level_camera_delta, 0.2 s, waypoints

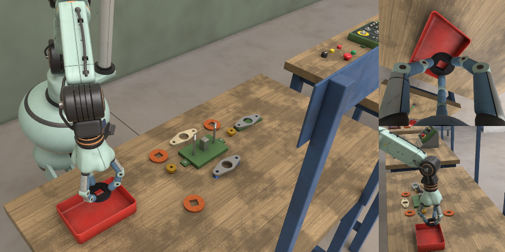R -189 682 621, 1 100 1, 69 0 -72, 42, tips 0 -27 145, 26 14 146, -25 14 146. Base. Camera 791, 3 61 79, 100 -5 0

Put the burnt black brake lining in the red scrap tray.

R498534496500500500486t500518492i476486487m523487488 B500500500
